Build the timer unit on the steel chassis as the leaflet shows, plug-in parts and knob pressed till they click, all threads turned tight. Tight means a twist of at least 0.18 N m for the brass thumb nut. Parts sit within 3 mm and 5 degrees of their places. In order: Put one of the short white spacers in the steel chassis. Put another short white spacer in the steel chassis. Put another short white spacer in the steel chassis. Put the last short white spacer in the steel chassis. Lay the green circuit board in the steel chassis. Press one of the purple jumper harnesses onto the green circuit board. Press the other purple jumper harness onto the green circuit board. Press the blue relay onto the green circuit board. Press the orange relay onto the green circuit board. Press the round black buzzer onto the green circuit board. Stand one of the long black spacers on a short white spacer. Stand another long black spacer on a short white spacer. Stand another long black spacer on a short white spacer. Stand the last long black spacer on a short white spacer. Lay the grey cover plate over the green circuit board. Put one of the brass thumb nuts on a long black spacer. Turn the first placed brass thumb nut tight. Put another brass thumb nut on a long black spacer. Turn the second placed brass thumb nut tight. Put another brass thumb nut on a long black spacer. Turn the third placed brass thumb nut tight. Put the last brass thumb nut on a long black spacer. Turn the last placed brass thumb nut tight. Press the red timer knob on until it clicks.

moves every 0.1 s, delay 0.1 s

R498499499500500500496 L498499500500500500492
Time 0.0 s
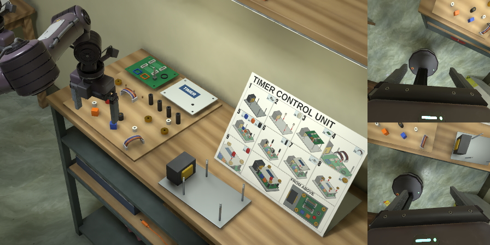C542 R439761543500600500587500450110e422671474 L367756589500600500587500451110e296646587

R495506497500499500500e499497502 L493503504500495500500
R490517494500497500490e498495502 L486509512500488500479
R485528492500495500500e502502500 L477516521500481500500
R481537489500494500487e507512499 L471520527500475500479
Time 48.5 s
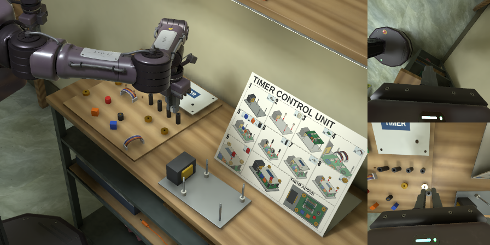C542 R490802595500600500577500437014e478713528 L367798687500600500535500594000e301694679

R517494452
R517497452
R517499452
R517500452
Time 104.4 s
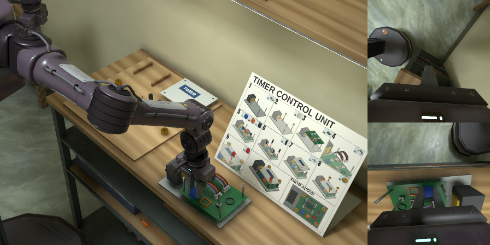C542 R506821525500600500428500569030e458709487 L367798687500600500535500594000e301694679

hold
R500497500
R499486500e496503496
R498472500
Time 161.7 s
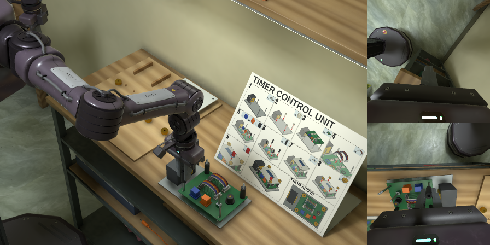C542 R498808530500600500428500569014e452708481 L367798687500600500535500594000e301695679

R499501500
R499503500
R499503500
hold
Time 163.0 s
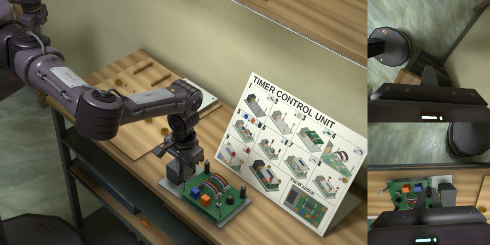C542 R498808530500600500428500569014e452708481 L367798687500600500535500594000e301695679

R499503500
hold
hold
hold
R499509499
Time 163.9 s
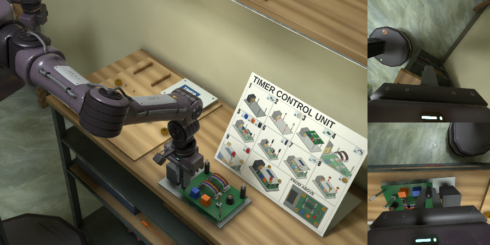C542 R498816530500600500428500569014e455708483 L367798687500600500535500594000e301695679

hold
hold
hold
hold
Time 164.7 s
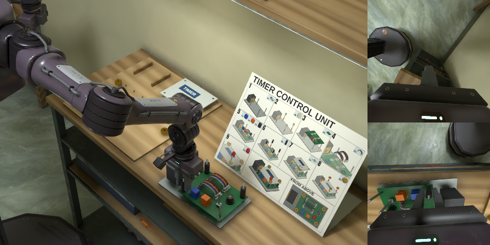C542 R498819530500600500428500569021e456708484 L367798687500600500535500594000e301695679

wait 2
R499485499e496502495
R499470500e490501491
R498459501e489500490
R496455505e491498492
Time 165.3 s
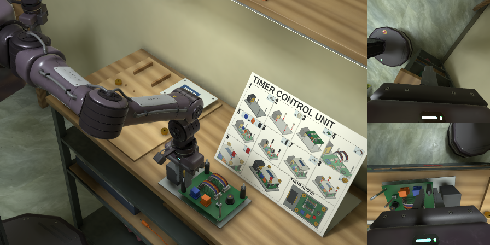C542 R498810530500600500428500569021e451708481 L367798687500600500535500594000e301695679

R489466521e502498502
R481483538500501500503
R478494547
R477498548500501501504
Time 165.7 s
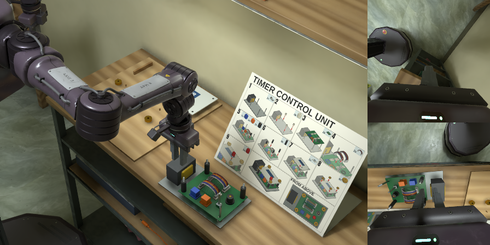C542 R494798539501600500428500569021e453708482 L367798687500600500535500594000e301695679

R476499548
R476499548
R476500548500501500500
R477500548500501500503
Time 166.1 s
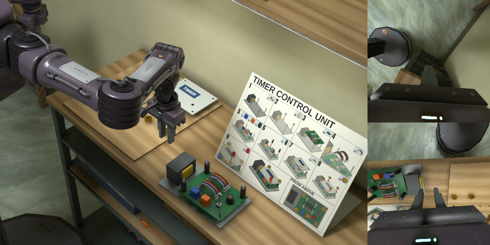C542 R483798563500600500429500570025e466710497 L367798687500600500535500594000e301695679

R477499548
R477499548500501500500
R477500547e518502549
R479502543e514496549
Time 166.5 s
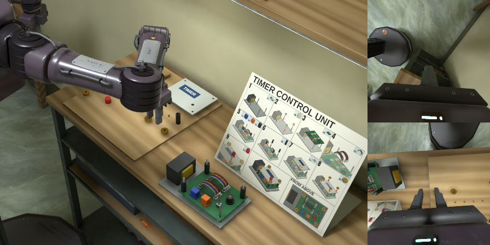C542 R473798585500600500430500571028e476712517 L367798687500600500535500594000e301695679

R485508531
R490514518
R495511508501501500500
hold
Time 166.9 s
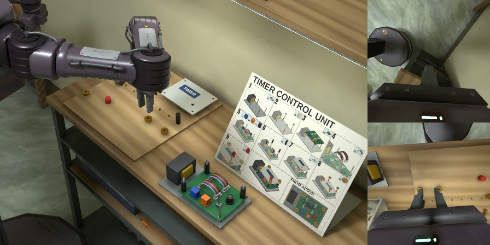C542 R468803598500600499430500572028e478713529 L367798687500600500535500594000e301695679

hold
hold
R499499499
hold
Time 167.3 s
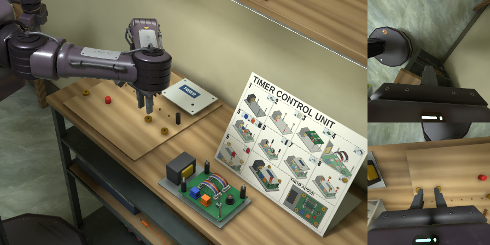C542 R468803598500600500431500572028e478713528 L367798687500600500535500594000e301695679

B500497499
B499490498
B497479496
B496468494
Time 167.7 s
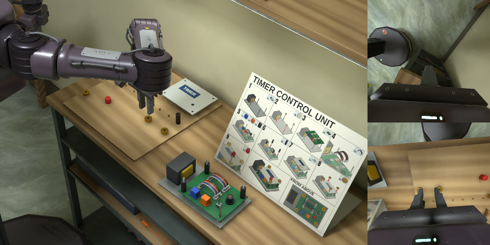C542 R470803595500600500431500572028e481713524 L370799685501600499536501593000e305695676

B495458492
B494451491
B494446490
B493443489
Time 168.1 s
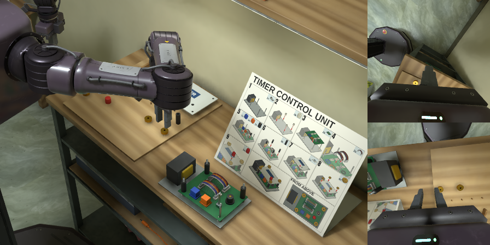C542 R487803575500600500433500574028e495713505 L390798668500600500538500592000e324695663

B493443489
B493444489
B493448490
B494453491
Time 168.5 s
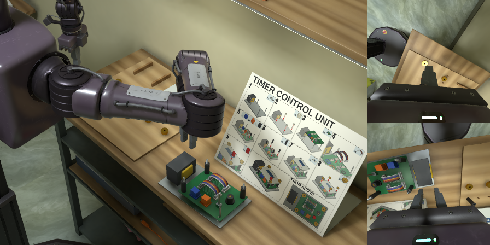C542 R504803556500600500435500576028e507713488 L409798651500600500541500591000e340695650

B495460492
B496469494
B498480496
B499491499
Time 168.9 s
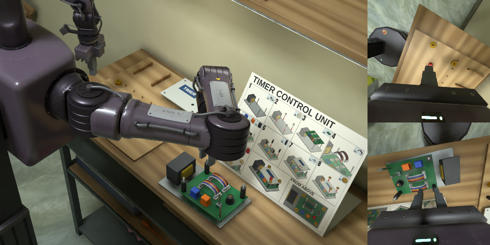C542 R516803539500600501437499578028e520713470 L424798637500600500543500590000e357695636

hold
hold
hold
hold
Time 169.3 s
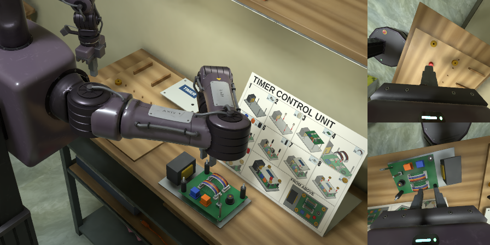C542 R515803540500600500437500578028e520713470 L423798638500600499543500590000e357695635

R501500497500500500500
hold
hold
hold
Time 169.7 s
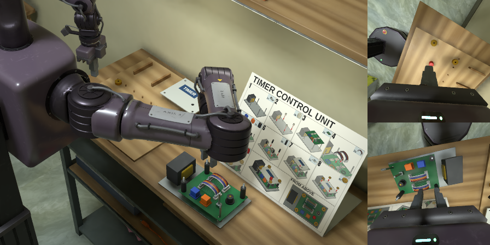C542 R516803539500600500437500578028e520713469 L424798637500600500543500590000e357695635

R496490507e503492511
R493482517e505484520
R488486531500501500500e504481537
R484495543e504481551
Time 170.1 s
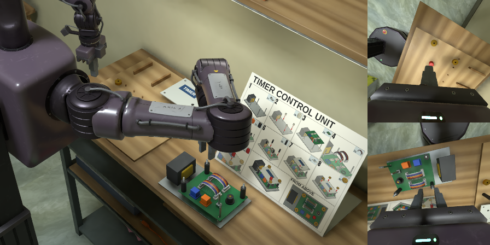C542 R513798547500600500437500578028e522707478 L424798637500600500543500590000e357695635

R483499549e499484559
R482500550500501500500e495492557
R482499549e491500554
R481498549e486496554
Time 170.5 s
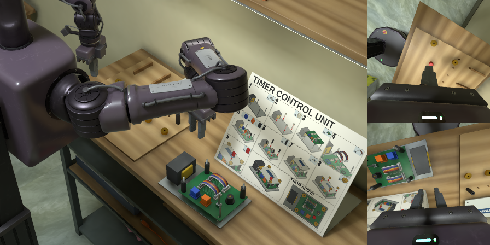C542 R506798570500600500438500579028e520703502 L424798638500600500543500590000e357694635

R482500549500501500500e481492554
R483500550
R483503549501501499500
R483509547
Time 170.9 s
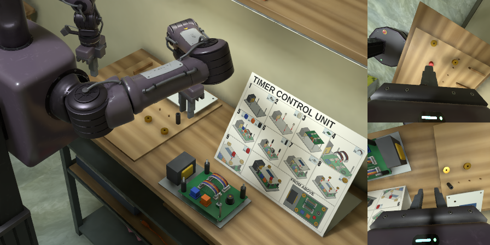C542 R499799593500600499440501580028e511702525 L423798637500600500543500590000e357695635

R485518542
R487526535501501500500
R492529521
R497526508
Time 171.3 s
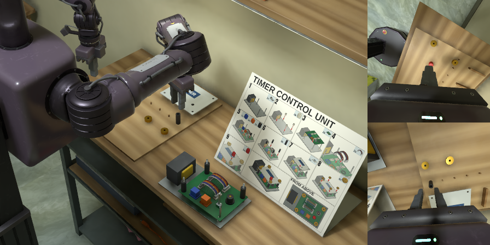C542 R493808608500600500440500580028e501708538 L423798638500600500543500590000e357695635

R500515501
hold
hold
hold
